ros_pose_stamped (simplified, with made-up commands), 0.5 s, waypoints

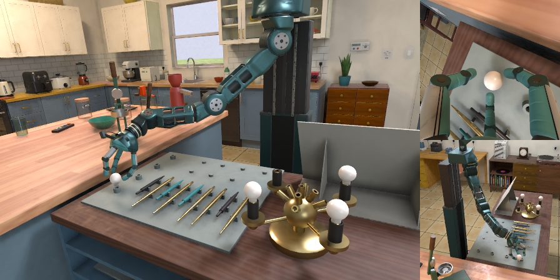R 597 -434 72, 47 -17 -87, -88 4 -48, 59, tips 0 -38 153, 33 19 152, -32 19 152. Base. Camera 1201 335 481, -82 -48 -31, -49 87 -6
pose: {position: {x: 0.5973, y: -0.4340, z: 0.0723}, orientation: {x: -0.656, y: 0.710, z: -0.227, w: 0.118}}
gripper: {position: 0.0586}
thumb: {thumb_x: 0.0000, thumb_y: -0.0377, thumb_z: 0.1527}
index: {index_x: 0.0328, index_y: 0.0189, index_z: 0.1523}
middle: {middle_x: -0.0323, middle_y: 0.0186, middle_z: 0.1524}
base: {forward: 0.0000, left: 0.0000, turn_left: 0.000}

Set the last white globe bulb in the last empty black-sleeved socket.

pose: {position: {x: 0.5969, y: -0.4341, z: 0.0564}, orientation: {x: -0.660, y: 0.707, z: -0.226, w: 0.114}}
gripper: {position: 0.0587}
thumb: {thumb_x: 0.0000, thumb_y: -0.0378, thumb_z: 0.1523}
index: {index_x: 0.0331, index_y: 0.0195, index_z: 0.1522}
middle: {middle_x: -0.0327, middle_y: 0.0189, middle_z: 0.1523}
